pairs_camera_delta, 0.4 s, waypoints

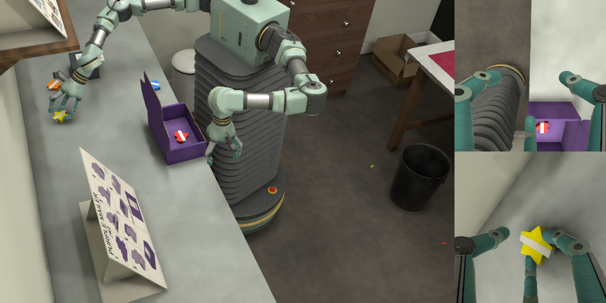R -662 -157 2009, -55 80 25, 57 13 81, 49, tips 0 -41 146, 24 15 151, -24 15 151. L -26 4 1739, -6 69 72, -60 55 -58, 90, tips 0 53 146, 46 -27 147, -46 -26 147. Base. Camera 2269, 6 -69 -72

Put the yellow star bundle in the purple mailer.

R: position x=+42 y=-64 z=-42 rotation rx=+0.2 ry=+0.3 rz=+0.1 grip=-15 thumb thumb_x=+0 thumb_y=+0 thumb_z=+0 index index_x=-5 index_y=+0 index_z=-1 middle middle_x=+5 middle_y=+0 middle_z=-1 | L: position x=+0 y=-1 z=+0 rotation rx=+0.0 ry=+0.0 rz=+0.0 grip=+1 thumb thumb_x=+0 thumb_y=+0 thumb_z=+0 index index_x=+0 index_y=+0 index_z=-1 middle middle_x=+0 middle_y=-1 middle_z=+1 | base forward=+0 left=+0 turn_left=+0.0
